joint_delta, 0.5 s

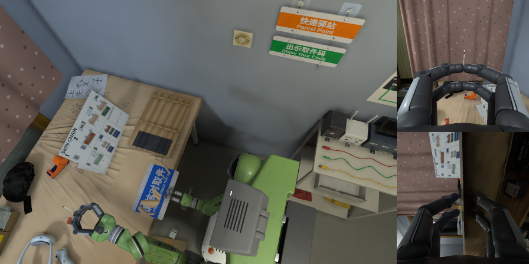R joints -40 -34 15 92 58 49 102, 464 -84 1, 100 1 0, 0 0 -100, 13, tips 18 -15 146, 18 14 146, -18 15 146, -18 -15 146. L joints -5 -18 85 84 18 -59 105, 620 145 537, 98 -11 19, -11 -99 0, 0, tips 18 7 130, 18 -6 131, -18 -6 129, -18 6 130. Torso joints 595. Base. Camera 111 83 1416, 20 -38 -90, -94 -32 -7

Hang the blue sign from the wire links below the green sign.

R512506501497502485504495t500504501i500496501m500497501r500503501 L500500500500500500500501t500495497i500507496m500506497r500494497 B500500500
